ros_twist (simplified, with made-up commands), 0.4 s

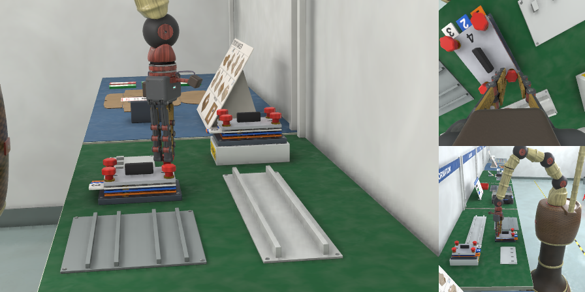R 545 99 890, 1 0 -100, 45 89 0, 29. Base. Camera 469 -1563 1277, 12 97 -22, 99 -12 -2

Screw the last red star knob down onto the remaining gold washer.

twist: {linear: {x: 0.000, y: 0.000, z: -0.001}, angular: {x: 0.00, y: 0.00, z: -2.07}}
gripper: {position: 0.021}
cmd_vel: {linear: {x: 0.000, y: 0.000}, angular: {z: 0.000}}
